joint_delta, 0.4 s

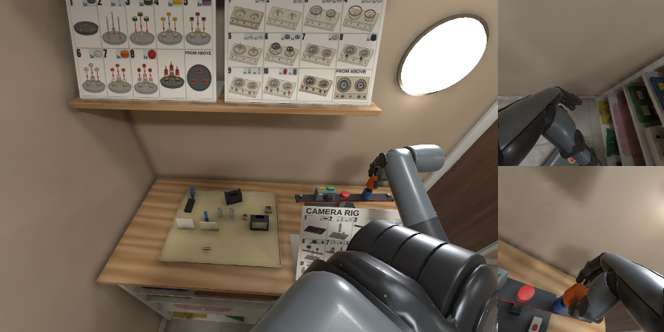R joints -31 30 56 108 36 -72 12, 190 -740 1142, 0 -3 -100, 58 -82 3, 37, tips 16 18 124, 26 72 124, 6 72 125, -13 40 65. L joints -28 6 9 74 61 -35 19, 245 303 725, 26 -76 -60, -49 -64 59, 96, tips 17 13 122, 29 -106 123, 6 -107 125, -18 -107 121. Torso joints 894. Base. Head -40 42. Camera 114 -54 1656, 57 -48 -67, -64 -77 0

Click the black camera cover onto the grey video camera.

R500500500500500500500513t500496500i501508500m500508500r500500501 B500500500
